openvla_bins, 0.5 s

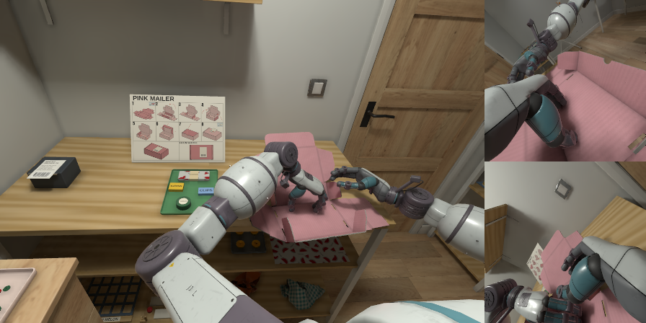R 353 65 885, -100 1 -6, -6 -51 86, 37, tips 21 30 153, 30 86 155, 6 87 154. L 228 169 888, -5 80 60, -100 -2 -5, 68, tips 23 -14 153, 28 -102 154, 6 -103 155. Base. Camera 649, 6 -82 -56

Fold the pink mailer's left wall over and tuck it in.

128 128 128 128 128 128 78 128 128 128 128 128 128 128 128 128 131 124 135 126 150 143 151 125 129 128 130 126 128 128 128 128 128 128 128
